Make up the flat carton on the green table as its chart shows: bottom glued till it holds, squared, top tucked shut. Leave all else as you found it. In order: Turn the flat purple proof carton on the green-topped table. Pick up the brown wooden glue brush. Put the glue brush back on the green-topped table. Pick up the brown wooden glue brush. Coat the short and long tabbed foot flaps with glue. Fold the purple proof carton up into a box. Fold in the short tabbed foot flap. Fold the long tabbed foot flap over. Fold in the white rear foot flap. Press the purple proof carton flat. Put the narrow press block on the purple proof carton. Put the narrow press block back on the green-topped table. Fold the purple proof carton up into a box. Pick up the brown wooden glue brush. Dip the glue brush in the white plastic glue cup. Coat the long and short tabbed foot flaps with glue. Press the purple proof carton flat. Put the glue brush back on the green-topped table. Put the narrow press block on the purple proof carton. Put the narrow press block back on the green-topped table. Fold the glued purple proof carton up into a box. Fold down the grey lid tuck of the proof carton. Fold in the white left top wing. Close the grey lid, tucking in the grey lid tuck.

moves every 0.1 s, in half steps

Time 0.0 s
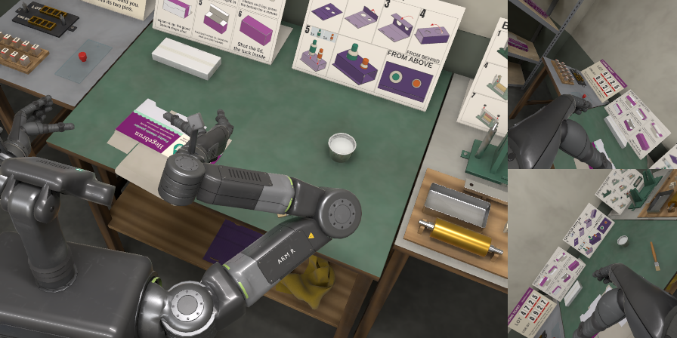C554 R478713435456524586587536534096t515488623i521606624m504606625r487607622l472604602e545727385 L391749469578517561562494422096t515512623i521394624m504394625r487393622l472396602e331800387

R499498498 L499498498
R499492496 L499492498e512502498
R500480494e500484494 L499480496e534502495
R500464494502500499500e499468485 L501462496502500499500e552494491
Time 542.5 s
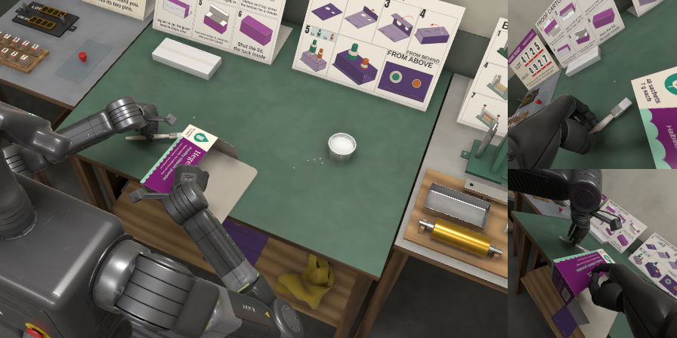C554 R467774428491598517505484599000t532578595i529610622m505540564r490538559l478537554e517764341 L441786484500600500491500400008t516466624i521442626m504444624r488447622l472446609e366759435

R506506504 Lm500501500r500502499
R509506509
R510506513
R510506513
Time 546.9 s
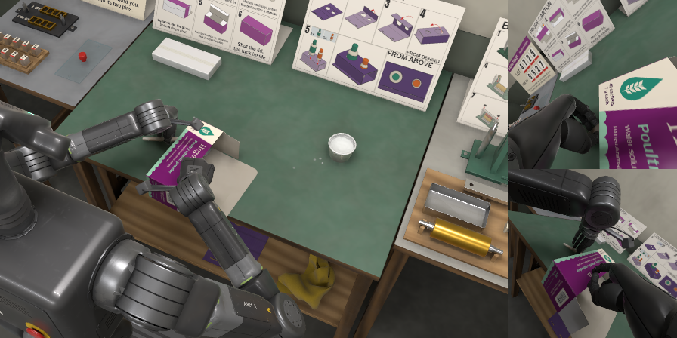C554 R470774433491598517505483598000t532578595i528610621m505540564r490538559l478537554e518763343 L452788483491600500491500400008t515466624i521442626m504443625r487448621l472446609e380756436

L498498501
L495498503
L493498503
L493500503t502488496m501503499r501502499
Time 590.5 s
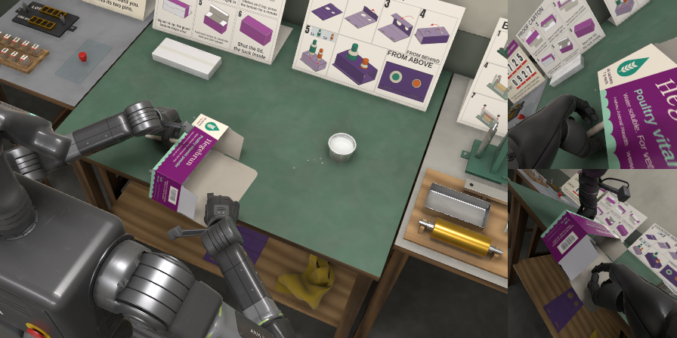C554 R485797422493598521501479598000t532578595i529610621m505540564r490538559l478537554e524758318 L453792484500600500478500402028t515475625i524432625m506432625r490460566l479461560e373758436

hold
L498498501
Lt500500499
hold
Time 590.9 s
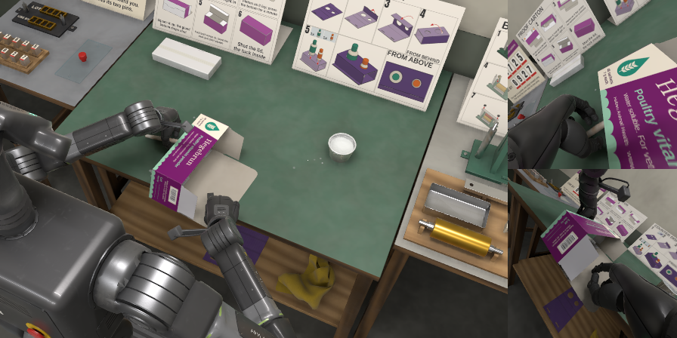C554 R485797422493598521501479598000t532578595i529610621m505540564r490538559l478537554e524758318 L453792484500600500478500402028t515475624i524432625m506432625r490460566l479461560e373758436

hold
hold
Ri500499501
hold
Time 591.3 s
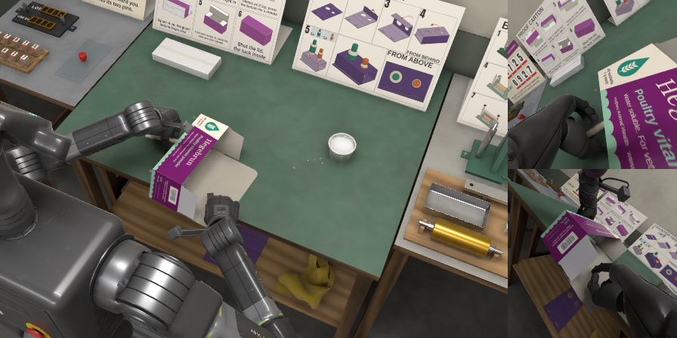C554 R485797422493598521501479598000t532578595i529610621m505540564r490538559l478537554e524758318 L453792484500600500478500402028t515475624i524432625m506432625r490460566l479461560e373758436

hold
L500500500
hold
hold
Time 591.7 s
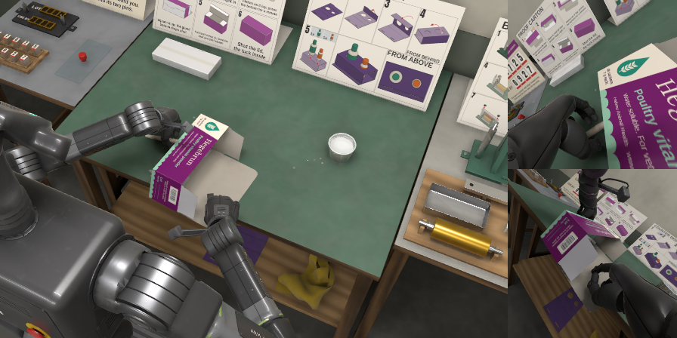C554 R485796422493597521501479598000t532578595i529610622m505540564r490538559l478537554e524758318 L453792484500600500478500402028t515475624i524432625m506432625r490460566l479461560e373758436

Ri500500499
hold
hold
Ri500499501
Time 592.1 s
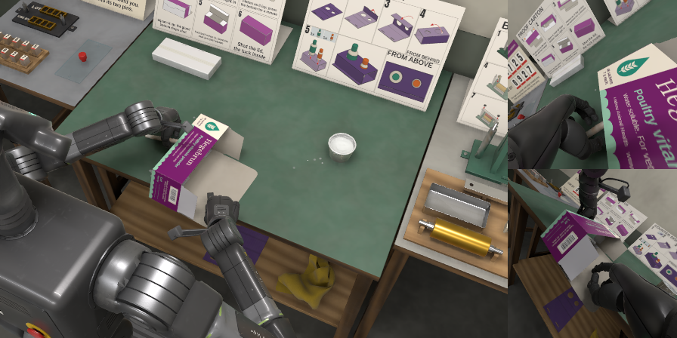C554 R485797422493598521501479598000t532578595i529610621m505540564r490538559l478537554e524758318 L453792484500600500478500402028t515475624i524432625m506432625r490460566l479461560e374758436

Ri500498501
hold
Ri500499501
hold
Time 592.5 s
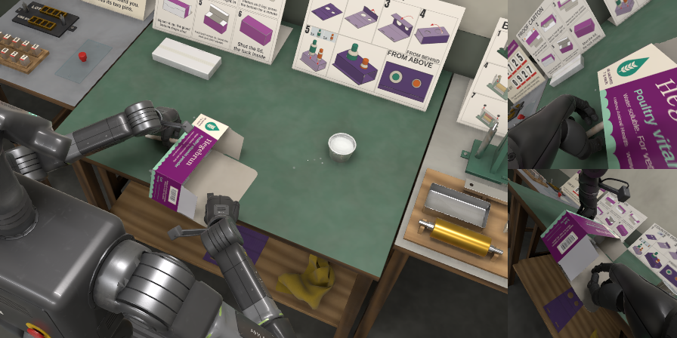C554 R485797422493598521501479598000t532578595i529610621m505540564r490538559l478537554e524758318 L453792484500600500478500402028t515475624i524432625m506432625r490460566l479461560e374758436

hold
hold
Ri500501500
hold
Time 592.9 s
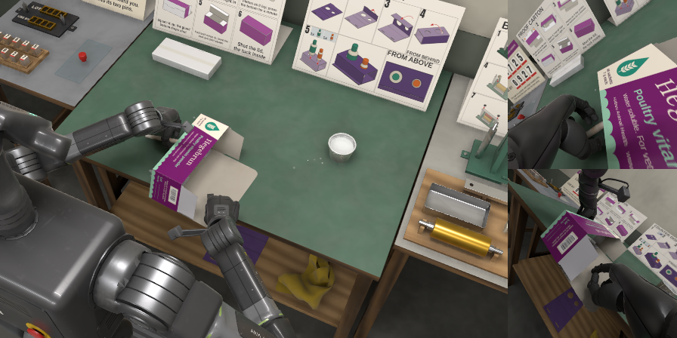C554 R485796422493597521501479598000t532578595i529611622m505540564r490538559l478537554e524758318 L453792484500600500478500402028t515475624i524432625m506432625r490460566l479461560e374758435

Ri500501499
hold
Ri499501499
Ri499498500
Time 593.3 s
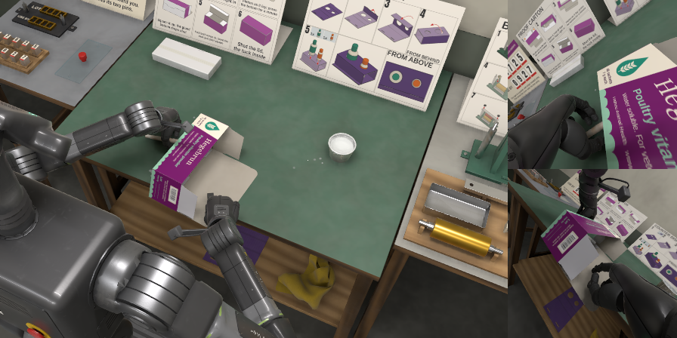C554 R485797422493598521501479598000t532578595i529612621m505540564r490538559l478537554e524758318 L453792484500600500478500402028t515475624i524432625m506432625r490460566l479461560e374758435

hold
hold
Ri499497501
hold
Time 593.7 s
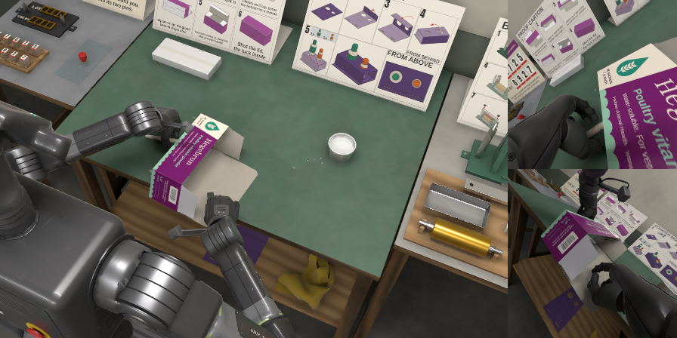C554 R485797422493598521501479598000t532578595i528610621m505540564r490538559l478537554e524758318 L453792484500600500478500402028t515475624i524432625m506432625r490460566l479461560e374758436

hold
Ri500498501
hold
Ri500497502
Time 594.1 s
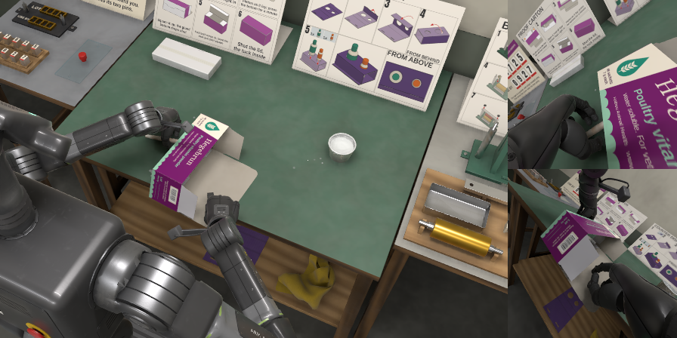C554 R485797422493598521501479598000t532578595i528610621m505540564r490538559l478537554e524758318 L453792484500600500478500402028t515475624i524432625m506432625r490460566l479461560e374758436

hold
Ri500498501
hold
hold
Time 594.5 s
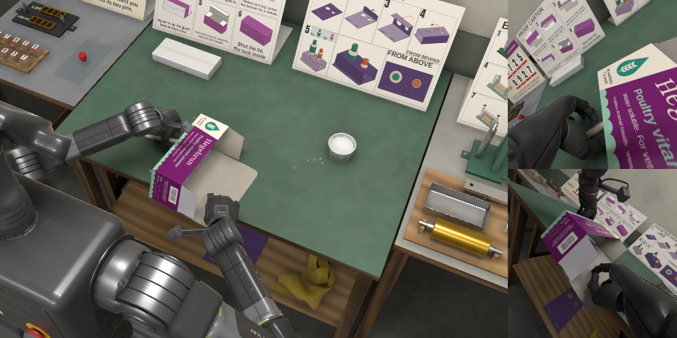C554 R485796422493597521501479598000t532578595i529609622m505540564r490538559l478537554e524758318 L453792484500600500478500402028t515475624i524432625m506432625r490460566l479461560e374758436

hold
hold
hold
hold
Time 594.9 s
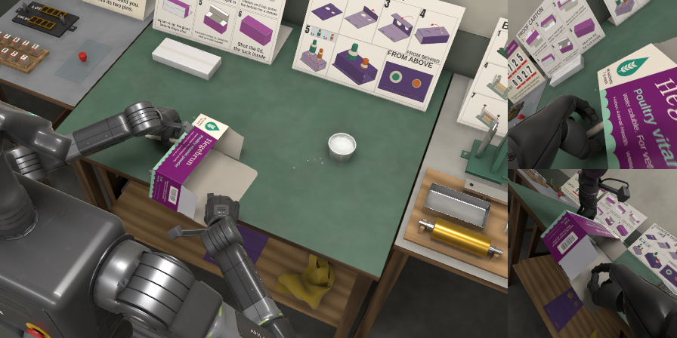C554 R485797422493597521501479598000t532578595i529610622m505540564r490538559l478537554e524758318 L453792484500600500478500402028t515475624i524432625m506432625r490460566l479461560e374758436

hold
hold
hold
hold
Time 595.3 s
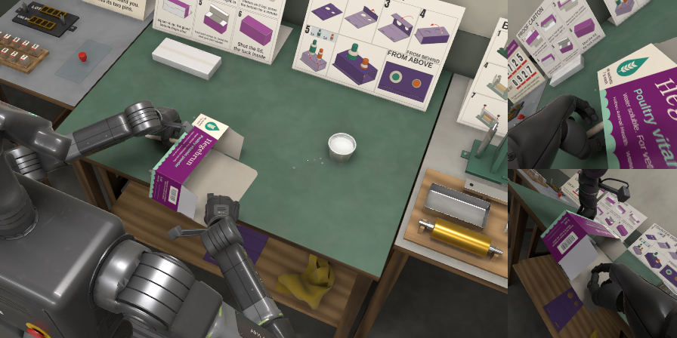C554 R485797422493597521501479598000t532578595i529610622m505540564r490538559l478537554e524758318 L453792484500600500478500402028t515475624i524432625m506432625r490460566l479461560e374758436

hold
Ri500499500
hold
Lt500499500i500502500m500501500
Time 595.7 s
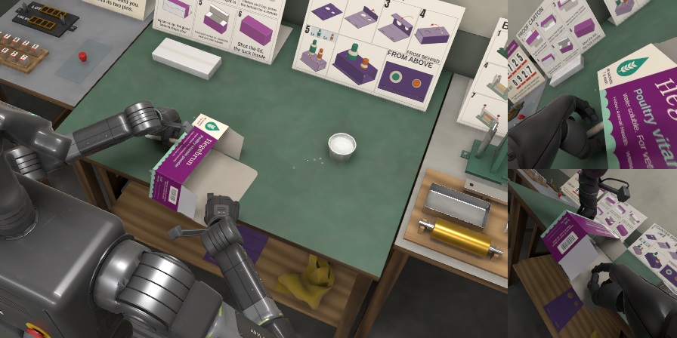C554 R485797422493598521501479598000t532578595i529610621m505540564r490538559l478537554e524758318 L453792484500600500478500402028t515475624i524432625m506432625r490460566l479461560e374758436

Lt500498500i500501500m501500500
L497496499t500494499i499503500m500502500r500500498l500500498
Lt500501500i500499500m500499500r499500500l501500500
Lt500498500i500502500m500501500l501500500
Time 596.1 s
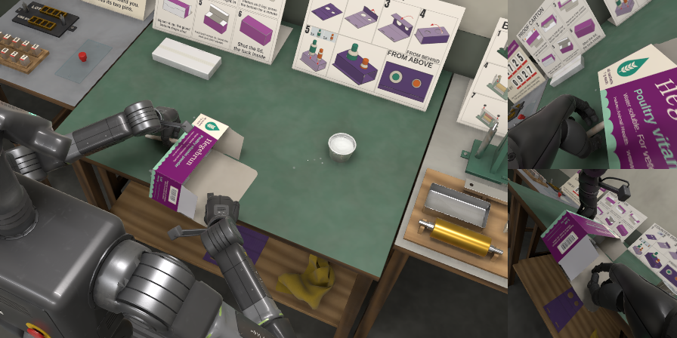C554 R485797422493598521501479598000t532578595i529610621m505540564r490538559l478537554e524758318 L453791484500600500478500402024t515472624i524434625m506432625r490460565l479461559e373758436

Lt500501501i500499500r500500501l500500501
Lt500499500i500501500
Ri500498501 Li500501500
Lt500497500i500504500m500504500
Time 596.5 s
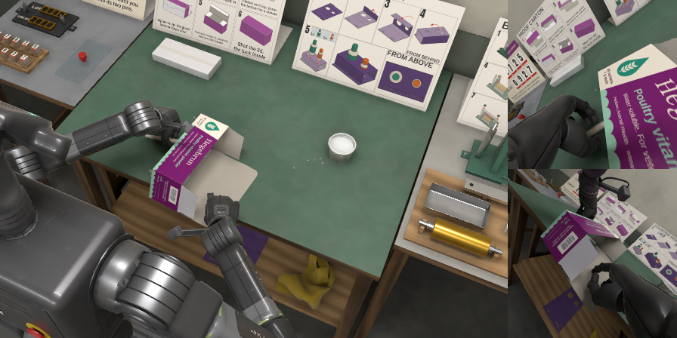C554 R485797422493598521501479598000t532578595i529610621m505540564r490538559l478537554e524758318 L453791484500600500478500402023t515472624i524435625m506433625r490460566l479461560e373758436

hold
Lt500501500i500499500m500499500
Lt500496499i500502500m500501500l500500499
Lt500499500i500501500l501500500
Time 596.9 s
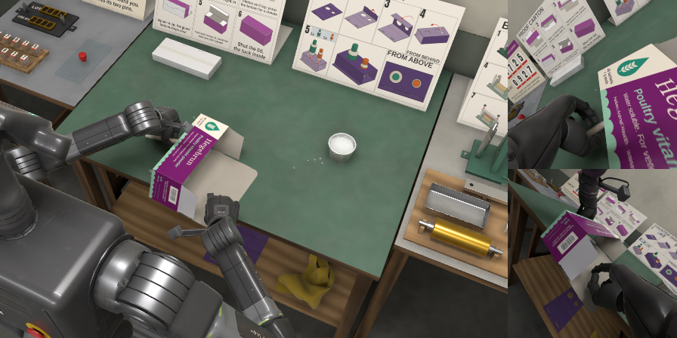C554 R485797422493598521501479598000t532578595i529610621m505540564r490538559l478537554e524758318 L453791484500600500478500402018t515469624i524437625m506436625r490460566l479461559e373758436

Li500501500m500501500
Lt500495499i500503499m500502499r500500499l500500499
Lt500501500i500501500m500499500r500500501l499500500
Lt500497500i500502500m500501500r500500499l500500499
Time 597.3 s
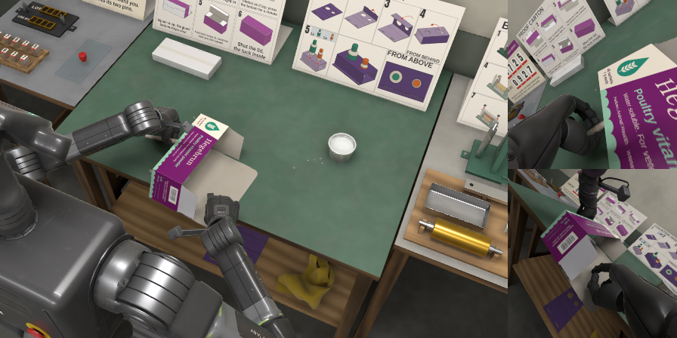C554 R485797422493598521501479598000t532578595i529610621m505540564r490538559l478537554e524758318 L453791484500600500478500402014t515467624i524439625m506437624r490460566l478461559e373758436

L500500500t500499501i500502501m500503501r500500501l500500501
Li500504500
Li500501500m500504500
Lt500501500m500505500
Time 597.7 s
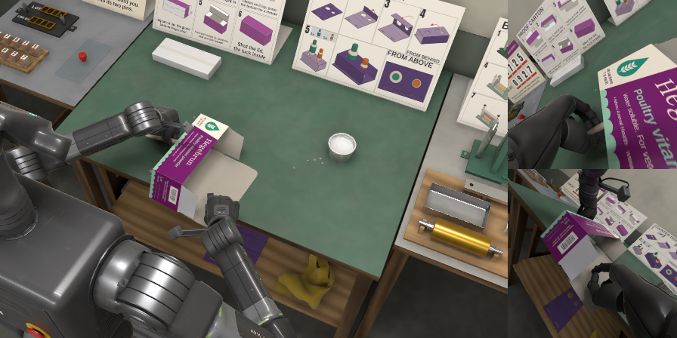C554 R485797422493598521501479598000t532578595i529610621m505540564r490538559l478537554e524758318 L453791484500600500478500402011t515467625i524441626m506441625r490460566l478461560e373758436

Li500499500m500505500
Lt500496499i500502499m500500499
Lt500490498i499504499m500500499r500500498l501500498
Lt501486496i499506498m500502498r500500497
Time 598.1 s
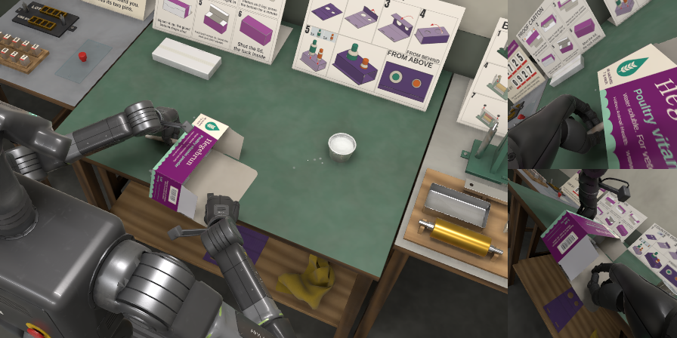C554 R485797422493598521501479598000t532578595i529610621m505540564r490538559l478537554e524758318 L453792484500600500478500402009t515465624i524441625m507441625r490460565l479461559e373758436

Ri500499500 Lm499505498r500500497l501500497
Li499507498r500500497
Lt501490497r500500497l501500497
Lr500500497
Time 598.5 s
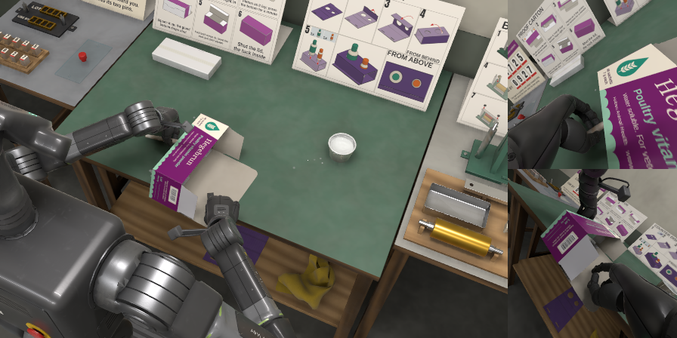C554 R485797422493598521501479598000t532578595i529610621m505540564r490538559l478537554e524758318 L453792484500600500478500402009t515465624i524441625m506441625r490460561l479461555e374758435

Lr500500497l500500498
Lr500500497l500500498
hold
Ri500498501 Lr500499498l500499498
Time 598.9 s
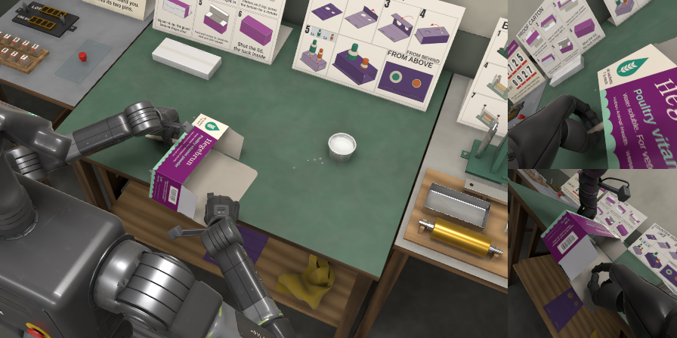C554 R485797422493598521501479598000t532578595i529610621m505540564r490538559l478537554e524758318 L453792484500600500478500402009t515465624i524441625m506441625r491460558l479461553e374758436

hold
hold
Lr499499499l500499499
hold
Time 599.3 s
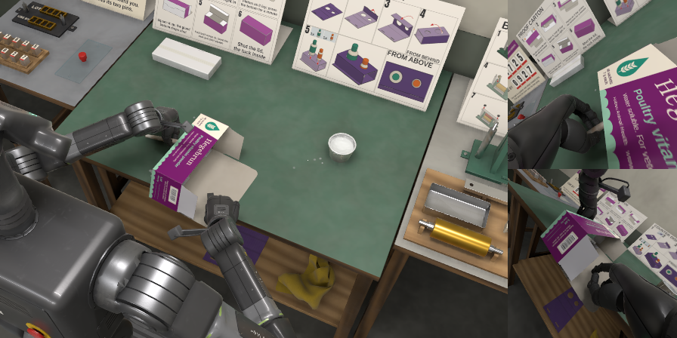C554 R485797422493598521501479598000t532578595i529610621m505540564r490538559l478537554e524758318 L453792484500600500478500402009t515465624i524441625m506441625r490459557l479459552e374758436

hold
Lr500498499l500499499
hold
hold
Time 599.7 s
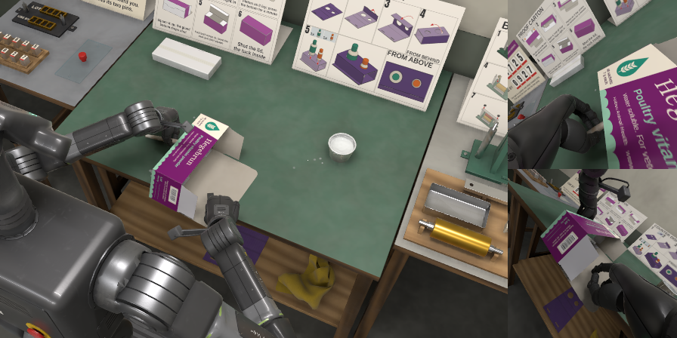C554 R485797422493598521501479598000t532578595i529610621m505540564r490538559l478537554e524758318 L453792484500600500478500402009t515465624i524441625m506441625r490457556l478458551e374758436

hold
hold
hold
hold
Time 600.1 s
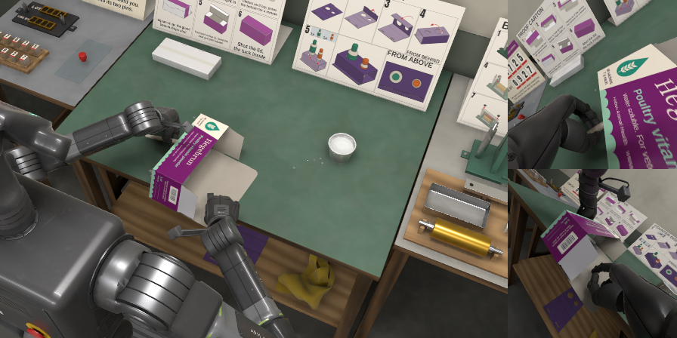C554 R485797422493598521501479598000t532578595i529610621m505540564r490538559l478537554e524758318 L453792484500600500478500402009t515465624i524441625m506441625r490457556l478458551e373758436

hold
Ri500499501
hold
hold
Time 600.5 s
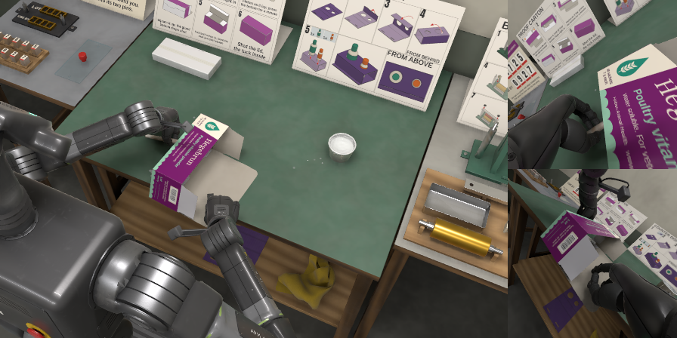C554 R485797422493598521501479598000t532578595i529610622m505540564r490538559l478537554e524758318 L453792484500600500478500402009t515465624i524441625m506441625r490457556l478458551e374758436

hold
Ri500501500
hold
hold
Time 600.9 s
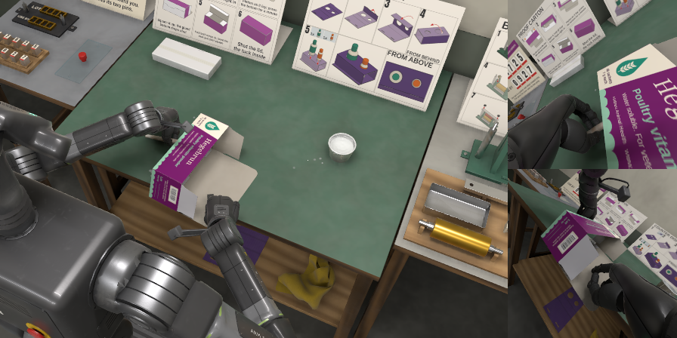C554 R485797422493598521501479598000t532578595i529611622m505540564r490538559l478537554e524758318 L453792484500600500478500402009t515465624i524441625m506441625r490457556l478458551e374758436

Ri500499500
Ri500498500
hold
Ri500499500
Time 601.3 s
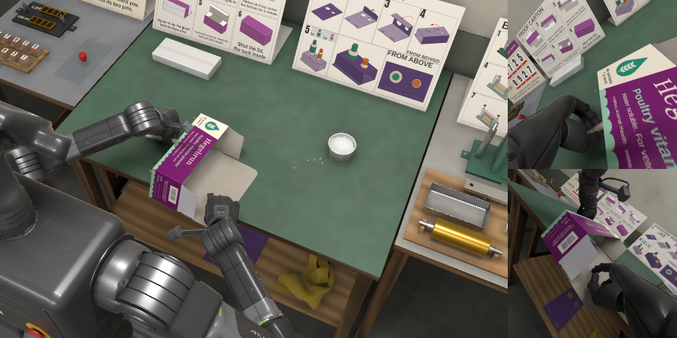C554 R485797422493598521501479598000t532578595i529611621m505540564r490538559l478537554e524758318 L453792484500600500478500402009t515465624i524441625m506441625r490457556l478458551e373758435

Ri499498500
hold
Ri499497500
Ri500497501
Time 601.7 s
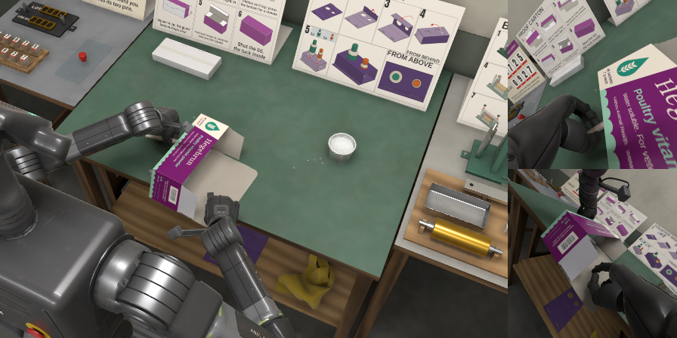C554 R485797422493598521501479598000t532578595i528610621m505540564r490538559l478537554e524758318 L453792484500600500478500402009t515465624i524441625m506441625r490457556l478458551e373758436

Ri500496501
hold
Lt501492498m500504498
Ri500497501 Lt501494498i499506498
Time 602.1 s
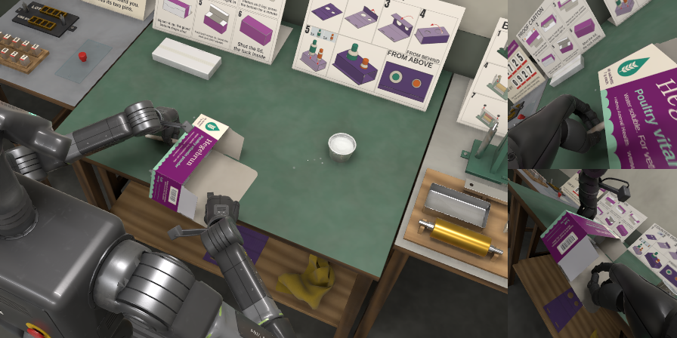C554 R485797422493598521501479598000t532578595i529608621m505540564r490538559l478537554e524758318 L453792484500600500478500402009t515465624i524442625m506441625r490457556l478458551e373758436

L498500501t501495499i499505499m500503499l500500501
Ri499497502 L498502501r500500501l501501502
Lt501495499i499503499m500501500r500501502
Ri499498502 L499504498r500501502l501501502
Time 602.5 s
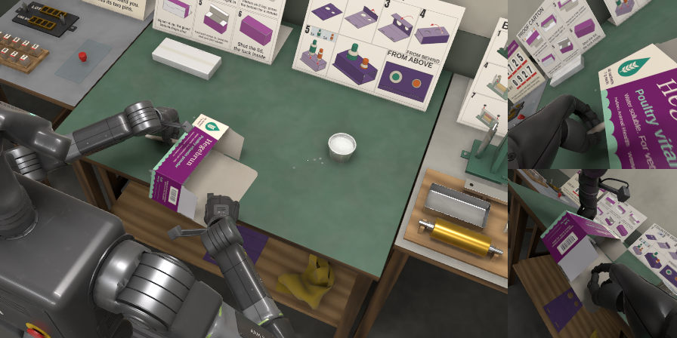C554 R485796422493597521501479598000t532578595i528608622m505540564r490538559l478537554e524758318 L453792484500600500478500402010t515466625i524442626m506442625r490458558l479459552e373758436

Ri500500501 L499506498t501495499r500501502
Lr500500502l500501502
Lt501496499
Ri500498500 Li500503499r500500501
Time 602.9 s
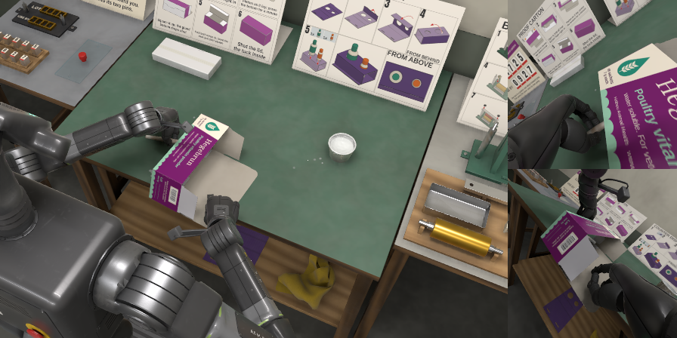C554 R485796422493597521501479598000t532578595i528609622m505540564r490538559l478537554e524758318 L453792484500600500479500402010t515466625i523442625m506441625r490458560l478460554e373758435

hold
Lt501495499r500501501
Ri501500500 Lt502491497i499505498m500504498
Lt502488497i499506498m500505498r500499498l500499498
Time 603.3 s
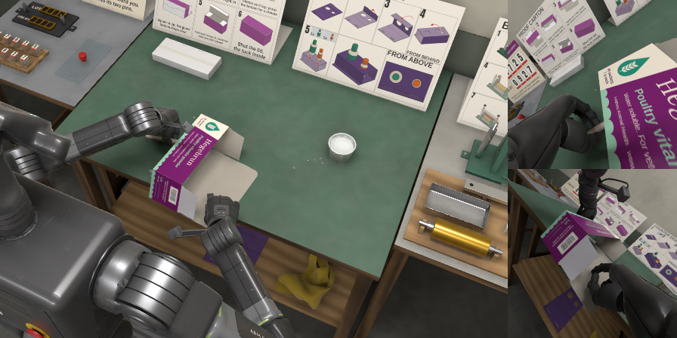C554 R485796422493597521501479598000t532578595i529609622m505540564r490538559l478537554e524758318 L453792484500600500479500402009t515466624i524442625m506442625r490459561l478460555e373758435

Lt502488496r500500497
L498504501m500505498r500499497
L498502501i498507498r499499498l500499498
Ri500500499
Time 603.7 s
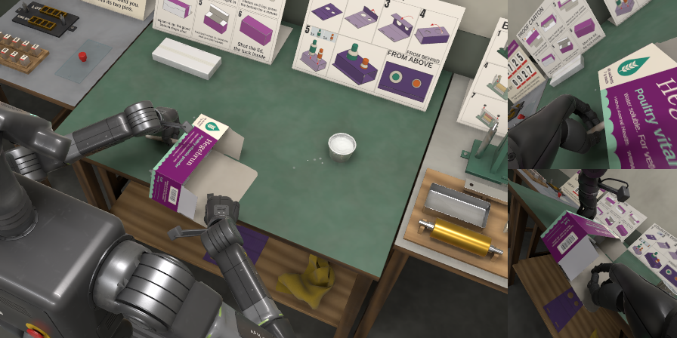C554 R485797422493597521501479598000t532578595i529609622m505540564r490538559l478537554e524758318 L453792484500600500478500402009t515465624i524442625m506442625r490458557l478459552e373758435

L500500500
hold
hold
Ri500501500
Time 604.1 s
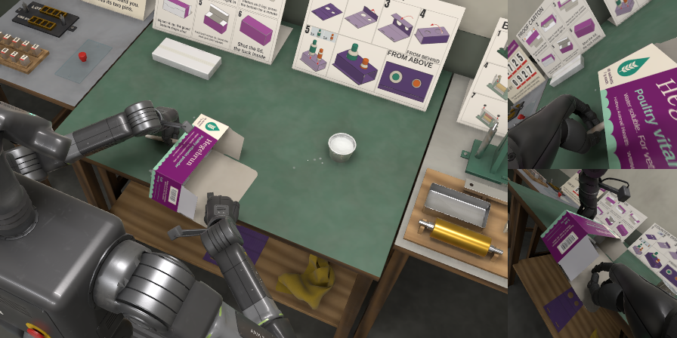C554 R485797422493598521501479598000t532578595i529610621m505540564r490538559l478537554e524758318 L453792484500600500478500402009t515465624i523442625m506442625r490458557l478458551e374758435

hold
R498496501i500500501 L497500499
R496488502i499498501 L496496497
R497474499i499499501 L496492497
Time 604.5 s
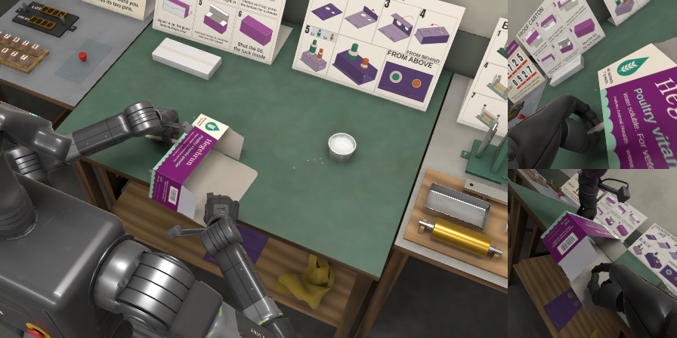C554 R484796422493598521501479598000t532578595i529609621m505540564r490538559l478537554e524758318 L453791484500600500478500402009t515465624i523442626m506442625r490458557l478458551e373758435

R502450495 L496488497
R507428488 L492486497
R512408483i501500500 L482486500
R502404495498502501500 L471488500
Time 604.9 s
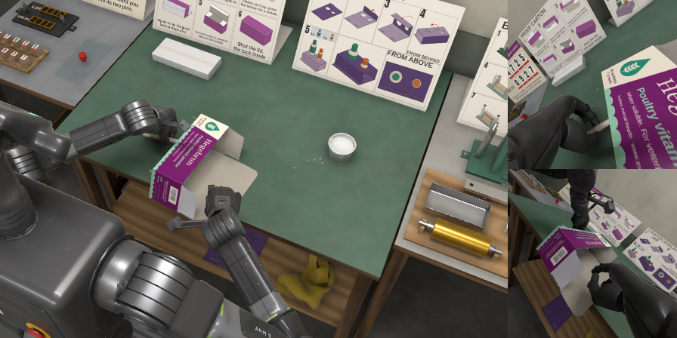C554 R486782420493598521501479598000t532578595i529610622m505540564r490538559l478537554e528754318 L451789484500600500478500402009t515465624i523442626m506442625r490458557l478458551e372758436

R476408525497504504500 L464488504500498500500
R450420557494504505500 L460488504500494500500
R436430575494504505500 L456490505500488500500
R439448576495504504500 L455492504500482500500
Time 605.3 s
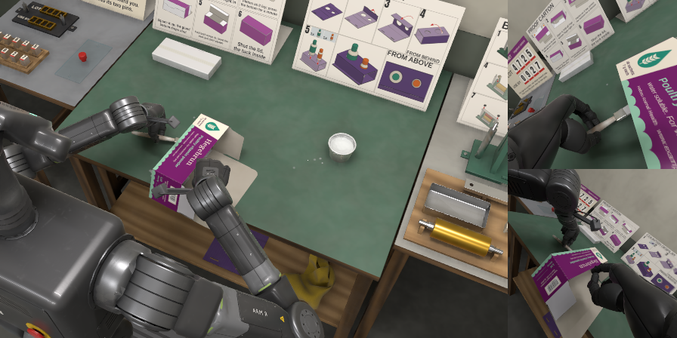C554 R477767430490598518505482598000t532578595i529610622m505540564r490538559l478537554e526757337 L443787484500600500483500401009t515465624i523442626m506442625r490458557l478458551e367758435

R457486567496504502500 L455492504500478500500
R476520551498502501500 L463492502500480500500
R491534527 L478494500
R496530506 L492496497500496500500
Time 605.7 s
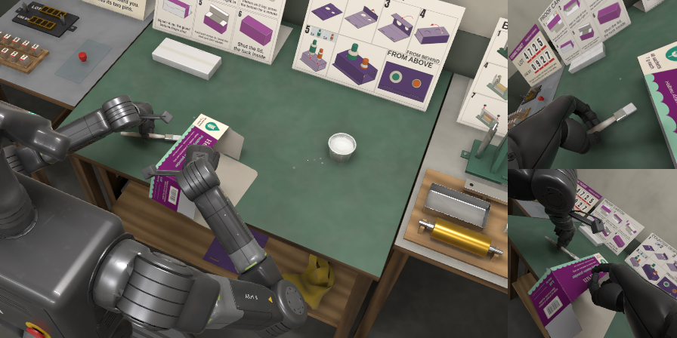C554 R473770439490598517506484599000t532578595i529610622m505540564r490538559l478537554e519761350 L437787485500600500494500400009t515465624i523442626m506442625r490458557l478458551e364759434

R501522493 L499498498
R502514490
R502510490
R500508491
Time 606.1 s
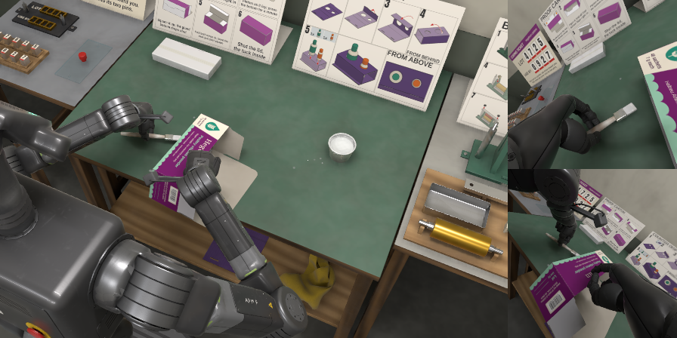C554 R473773437490598517506483598000t532578595i529610622m505540564r490538559l478537554e519762346 L437787485500600500494500400009t515465624i523442626m506442625r490458557l478458551e364759434

hold
R500500496
hold
Lt503489497r500499499
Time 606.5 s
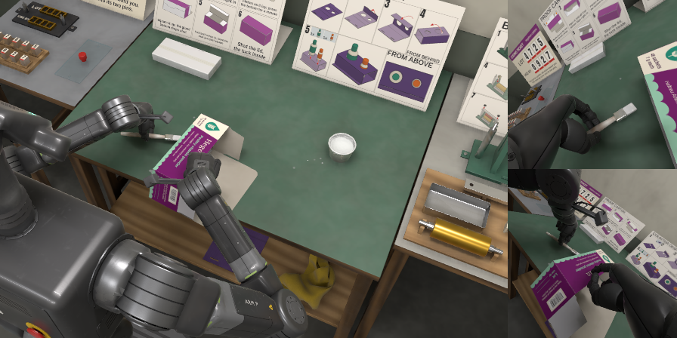C554 R473774436490598517506483598000t532578595i529610622m505540564r490538559l478537554e519762345 L437787485500600500494500400009t515465624i523442626m506442625r490457557l478458551e364759434

hold
hold
hold
R499498498
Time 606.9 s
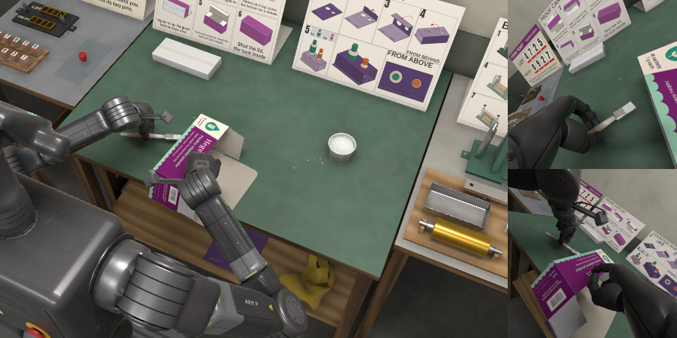C554 R473774436490598517506483598000t532578595i529610622m505540564r490538559l478537554e519762345 L437787485500600500494500400009t516466624i523442626m506442625r490457556l478458551e364759434

hold
hold
R497498493
R495498489
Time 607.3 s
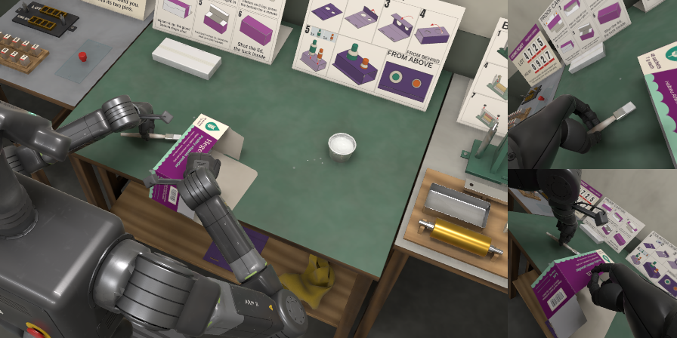C554 R473774436490598517506483598000t532578595i529610622m505540564r490538559l478537554e519762345 L437787485500600500494500400009t516466624i523442626m506442625r490457556l478458551e364759434

R494498487
R494500487
R492500488e505498496
R492500488 Lt501489497
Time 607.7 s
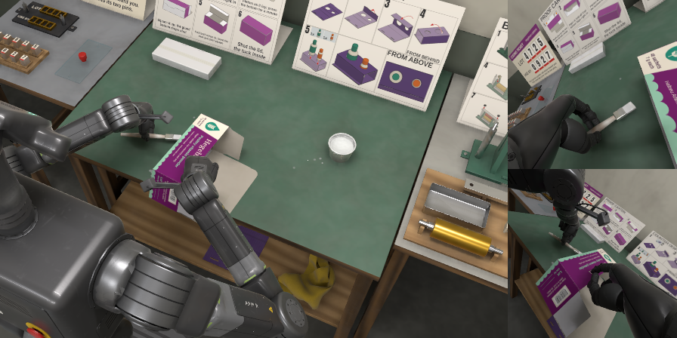C554 R472774434490598517506483598000t532578595i529610622m505540564r490538559l478537554e519762344 L437787485500600500494500400009t516466624i523442626m506442625r490457556l478458551e364759434

R492498488
R492498488
R492498488
R492498488
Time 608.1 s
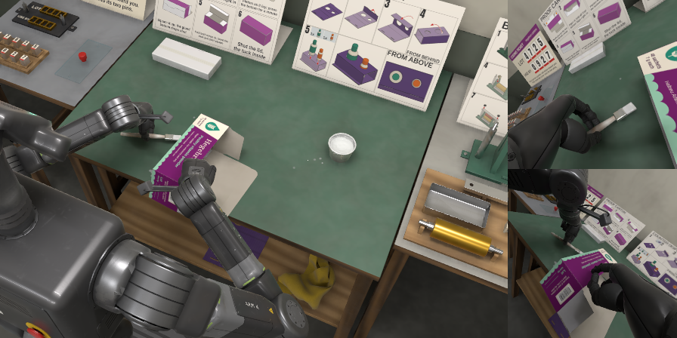C554 R470774432490598517506483598000t532578595i529610622m505540564r490538559l478537554e520762343 L437787485500600500494500400009t515466624i523442626m506442625r490457556l478458551e364759434

R494498487
R494498487
R493498490
R493500490
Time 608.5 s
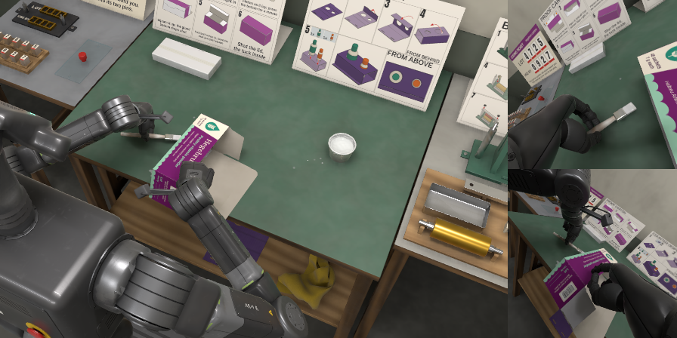C554 R469774430490598517506483598000t532578595i529610622m505540564r490538559l478537554e519763342 L437787485500600500494500400009t515466624i523442626m506442625r490457556l478458551e364759434

R494500492
hold
R499498498
hold
